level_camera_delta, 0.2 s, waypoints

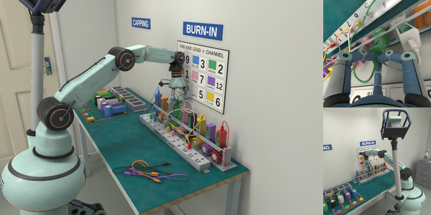R 88 513 1367, 5 98 -18, 54 13 83, 7, tips 0 -14 132, 8 4 128, -9 8 132. Base. Camera 683, 0 37 93, 100 1 0

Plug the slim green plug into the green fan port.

R499505501500496501493t500511494i494497496m512490490 B501501500
